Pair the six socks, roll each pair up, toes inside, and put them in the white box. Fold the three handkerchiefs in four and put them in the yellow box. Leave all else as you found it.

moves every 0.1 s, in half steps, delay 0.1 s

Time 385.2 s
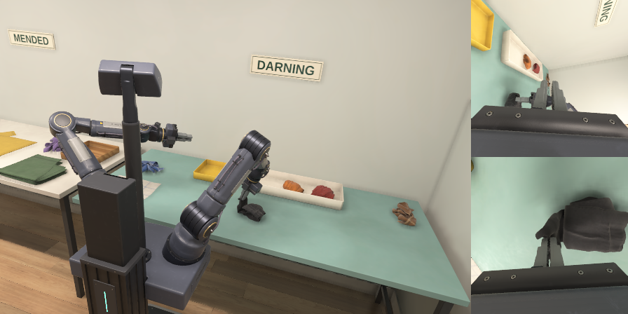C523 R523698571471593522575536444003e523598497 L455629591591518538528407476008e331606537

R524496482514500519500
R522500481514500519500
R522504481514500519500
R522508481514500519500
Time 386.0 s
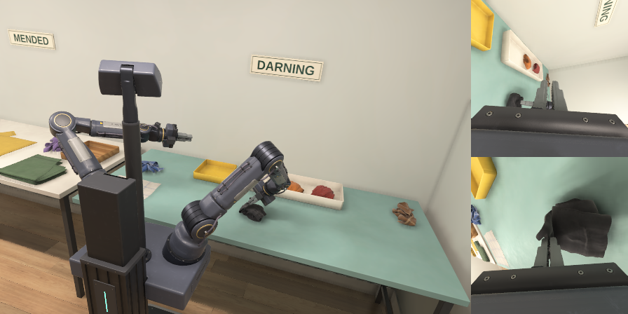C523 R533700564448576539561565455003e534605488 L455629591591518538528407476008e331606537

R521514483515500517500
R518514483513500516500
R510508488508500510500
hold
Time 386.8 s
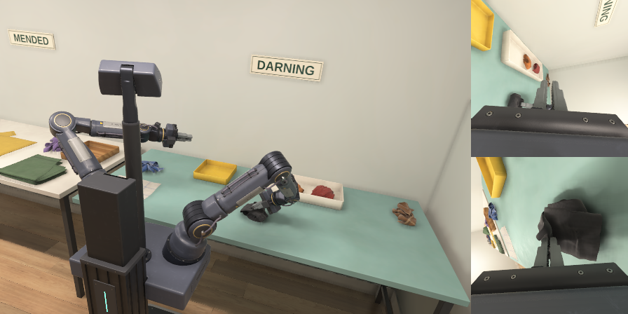C523 R538703560439564546552577462003e542612485 L455629591591518538528407476008e331606537

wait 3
R497494501500500500537
R493490503
R491488503
R491488503
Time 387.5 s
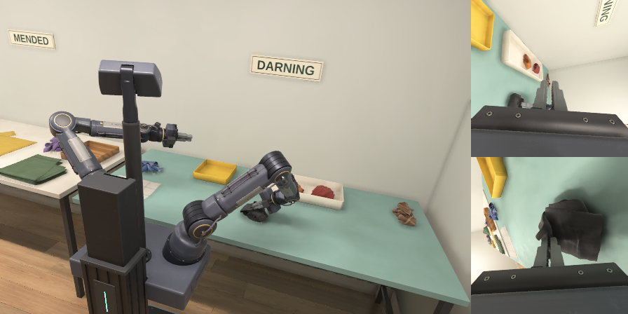C523 R537702560439564546552577462010e542612485 L455629591591518538528407476008e331606537

R492488505
R492488505
hold
hold
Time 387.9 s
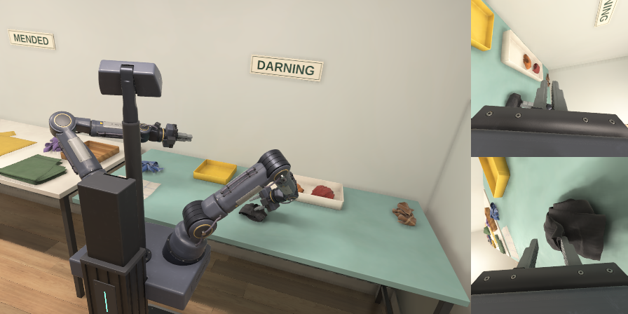C523 R536700561439564546552577461040e541611485 L455629591591518538528407476008e331606537

hold
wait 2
R509494489
R521488483
R526482479
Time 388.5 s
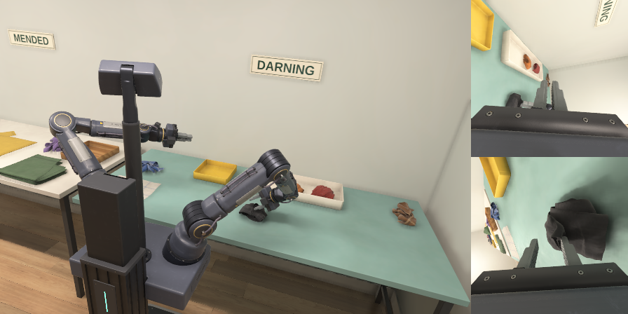C523 R536700561439564546552577462040e540610485 L455629591591518538528407476008e331606537

R522478481
R518476483496500495500
R517474485492500487500
R513468487486500481500
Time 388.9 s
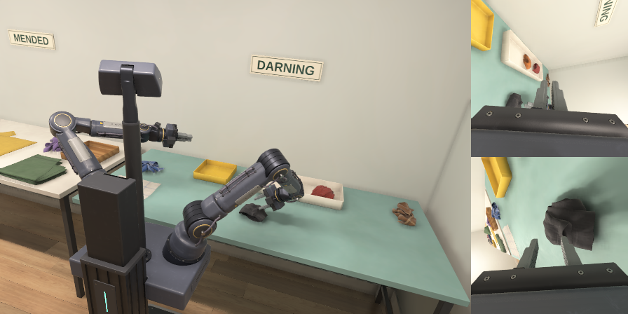C523 R541696557439565545552576461040e539609483 L455629591591518538528407476008e331606537

R509468489484500477500
R507476493482500476500
R506486494480500475500
R505494496479500474500
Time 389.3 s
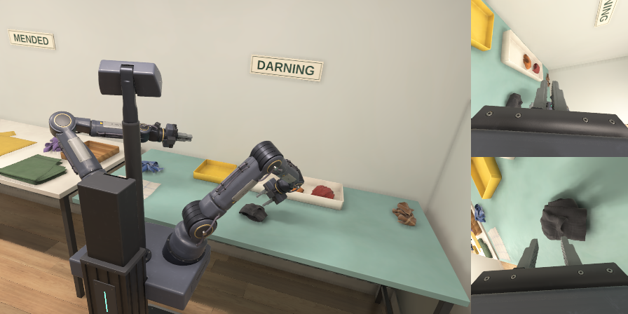C523 R544690555450578537563562453040e532602482 L455629591591518538528407476008e331606537

R501500498480500472500
R499504502481500474500
R497502505480500475500
R496502509480500475500
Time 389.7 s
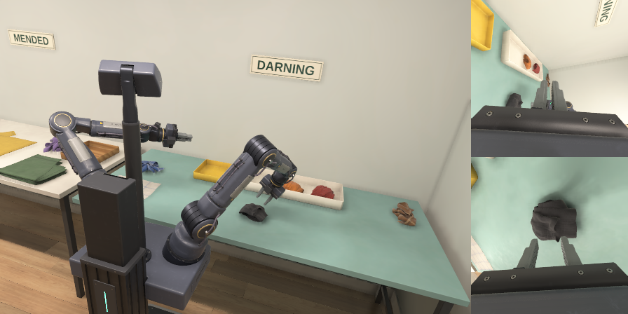C523 R545690555466591525573542446040e527598484 L455629591591518538528407476008e331606537

R495502511481500474500
R492502512481498474500
R491502513480500475500
R492502516480500475500
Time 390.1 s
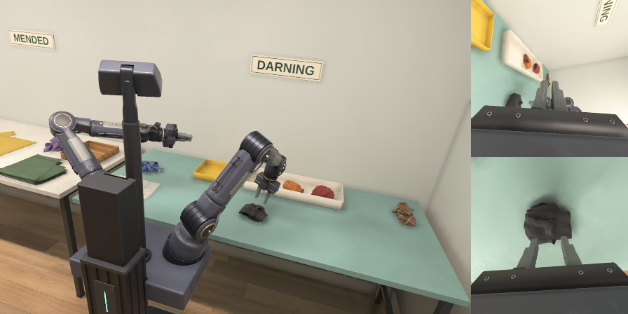C523 R544691558484598512579520442040e523596489 L455629591591518538528407476008e331606537

R492502516482500476500
R493500510489500483500
hold
hold
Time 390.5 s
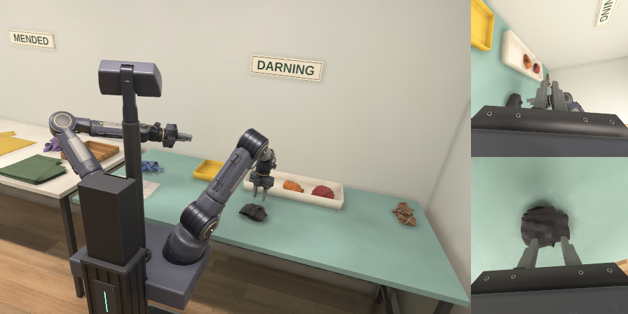C523 R542692561499600500580501440040e521596495 L455629591591518538528407476008e331606537

hold
R494510501500500500540
R488520504500500500540
R487528506500500500540
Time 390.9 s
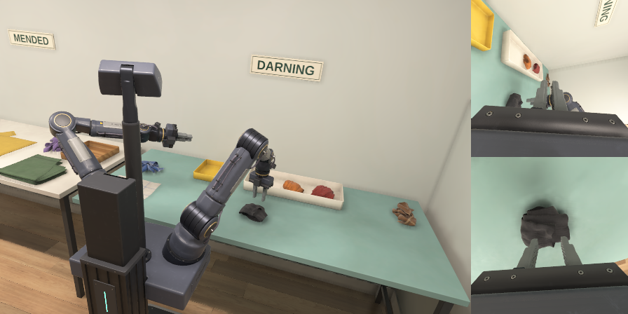C523 R542692561500600500580500440040e521596495 L455629591591518538528407476008e331606537

R488526504500500500540
R489528502500500500540
R491526503500500500540
R492528505500500500537
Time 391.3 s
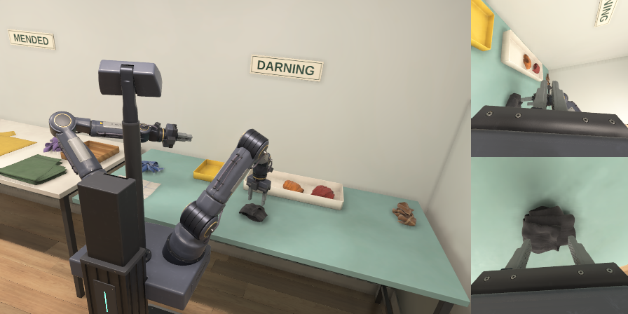C523 R540698562500600500580500440073e522598498 L455629591591518538528407476008e331606537

R493528503
R494528501
R494528501
R497528501
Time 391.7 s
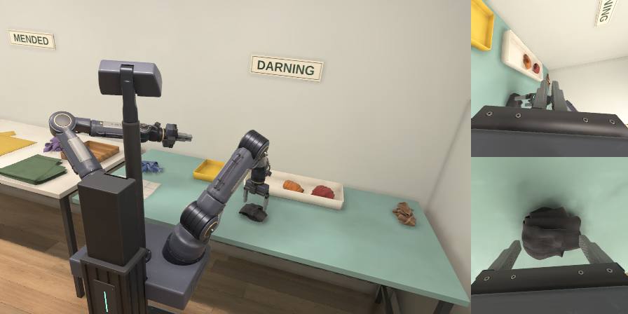C523 R538704563500600500580500440110e523600502 L455629591591518538528407476008e331606537

R498528499
R498530499e512514510
R498528499
R501528498
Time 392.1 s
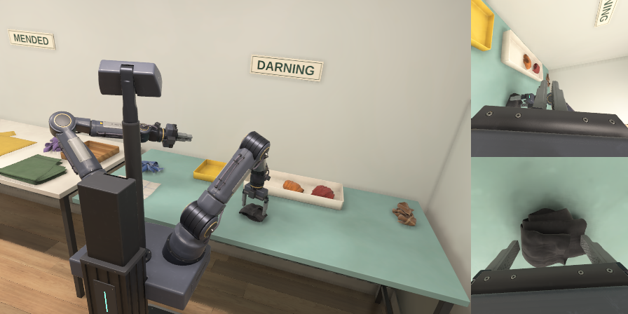C523 R538711563500600500580500440110e524602504 L455629591591518538528407476008e331606537

R499526497
R498516499
hold
hold
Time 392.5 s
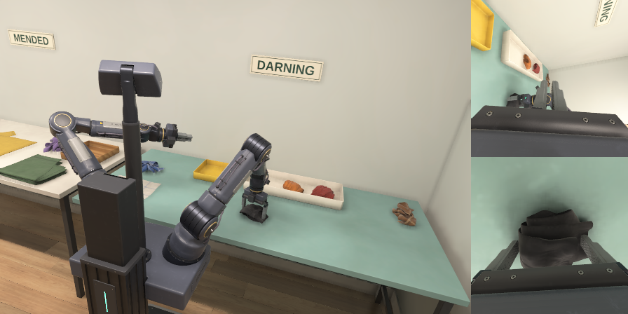C523 R538716563500600500580500440110e526604507 L455629591591518538528407476008e331606537

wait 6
R499500497500500500460
R499500497500500500460
R498500499502500501460
hold
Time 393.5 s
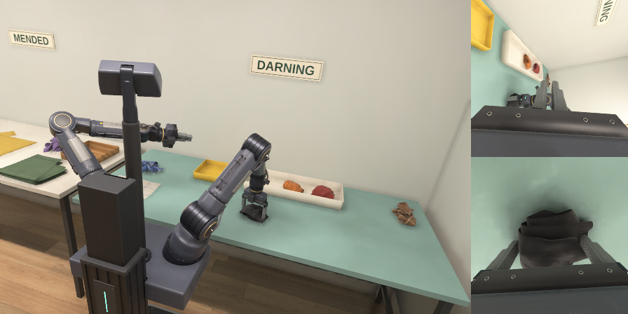C523 R538716563500600499580499440101e526604507 L455629591591518538528407476008e331606537

R500500500502500501460
R500500500500500500460
hold
hold
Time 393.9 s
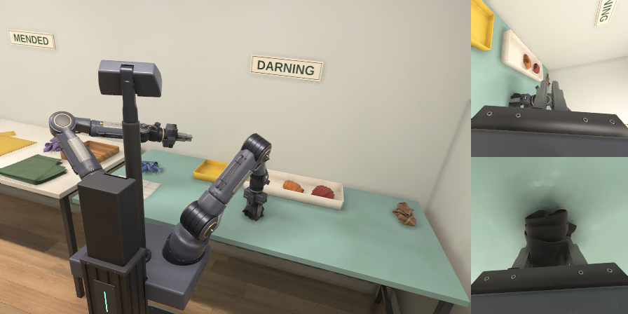C523 R538716564500600500580500440044e526604507 L455629591591518538528407476008e331606537

R499500497
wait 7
R498500499500500500490
hold
hold
hold
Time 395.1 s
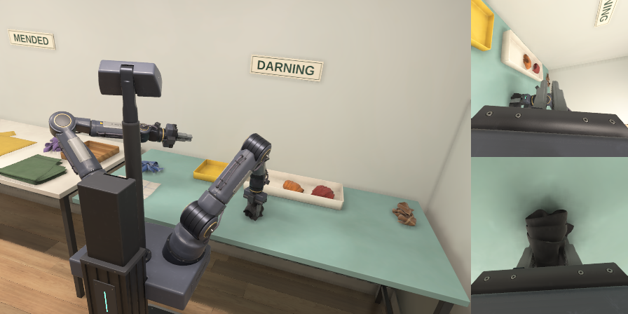C523 R538716564500600499580500440040e526604507 L455629591591518538528407476008e331606537

hold
hold
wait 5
R500474500506504499500
R501448503508510498500
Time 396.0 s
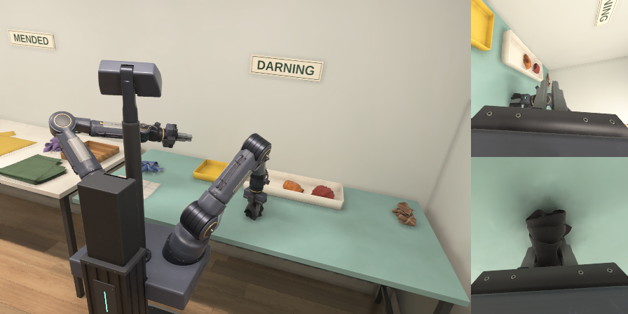C523 R538716563500600500580500440032e526604507 L455629591591518538528407476008e331606537

R503432507510514499497
R502436511510516499496
R506444520513522499508
R507452526514526500500
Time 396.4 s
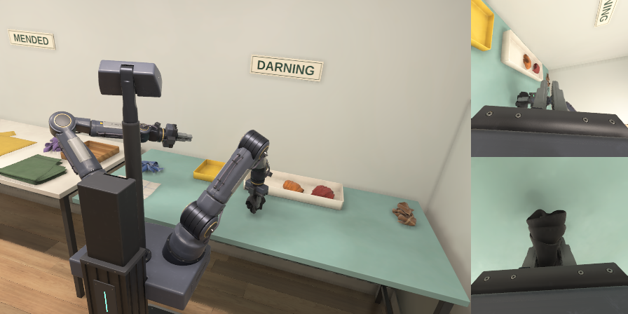C523 R539703566501600507573504432029e523599500 L455629591591518538528407476008e331606537

R510466525512522500500
R505484515
hold
hold
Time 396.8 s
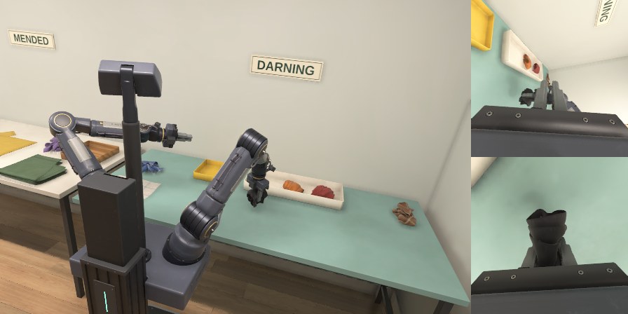C523 R540697570502599513564508424030e521597498 L455629591591518538528407476008e331606537

hold
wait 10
R506482520504510501497
R510466543512522500496
R514460555513526502508
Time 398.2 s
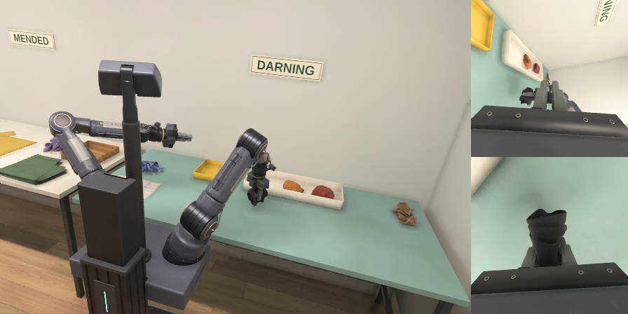C523 R541695573503599515561510421029e521597499 L455629591591518538528407476008e331606537

R514464555513526502497
R516468556514526500500
R517472559514526500500
R517480559513526502500
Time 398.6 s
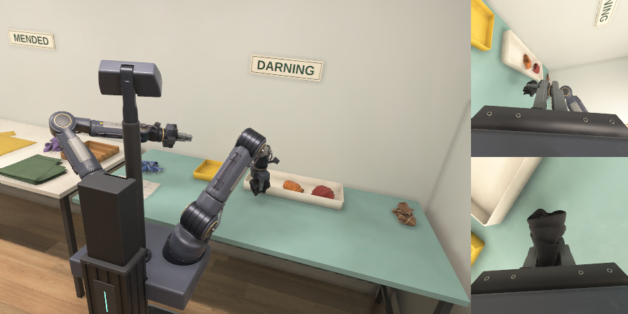C523 R544688585506597524545519413027e520598502 L455629591591518538528407476008e331606537

R517486561513526502500
R517492559514526504500
R514494555514528507500
R515498553516528508500
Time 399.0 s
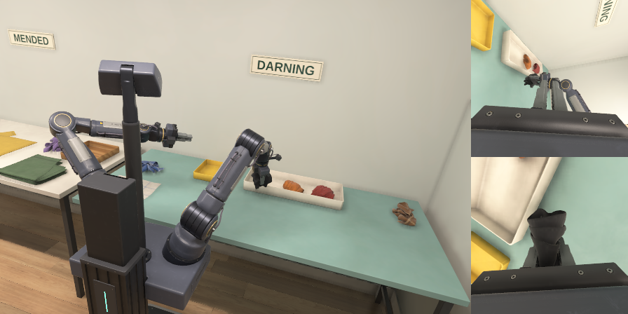C523 R547686597508595531528528408027e520601509 L455629591591518538528407476008e331606537

R514498555516528508500
R515498560515528510500
R516498563515528510500
R517498561515528510500
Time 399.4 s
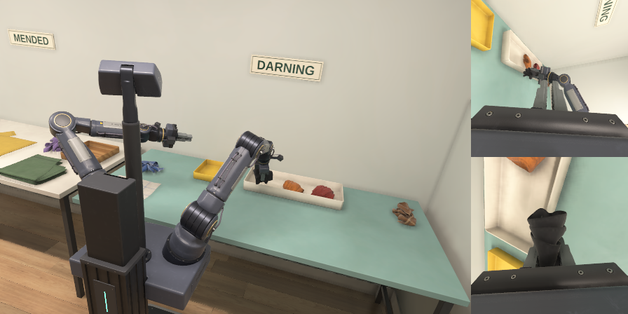C523 R551686610509592539507538408027e520605516 L455629591591518538528407476008e331606537

R517498559516528508500
R517498559516528508500
R515498560517526511500
R516498556515526510500
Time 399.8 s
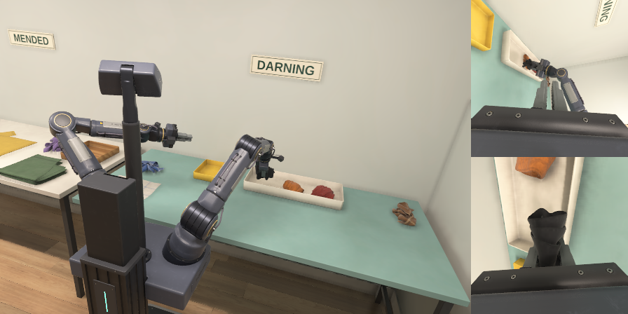C523 R554686623511588546486548413027e520612524 L455629591591518538528407476008e331606537

R515500553515528510500
R515500550515528510500
R514500548516526508500
R516504549513514502500
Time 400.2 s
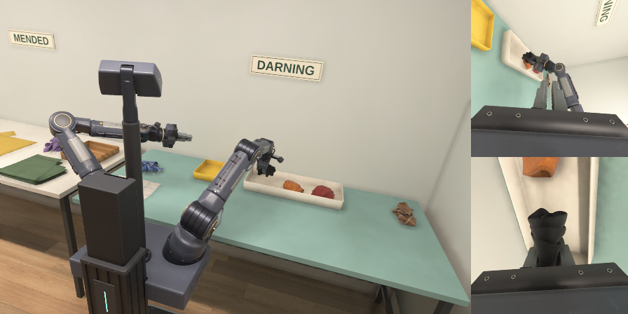C523 R557687634515584553466554423026e519619531 L455629591591518538528407476008e331606537

R515510553509500494500
R515522553507490490500
R515530553506488487500
R515536546506488487500
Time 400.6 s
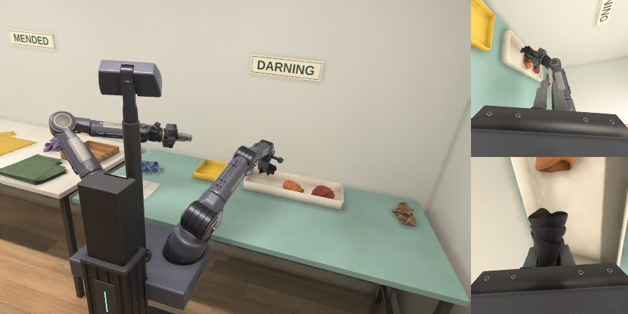C523 R561690645517580558469560427026e519630539 L455629591591518538528407476008e331606537

R513538539505488489500
R507524522504492493500
R503508507
hold
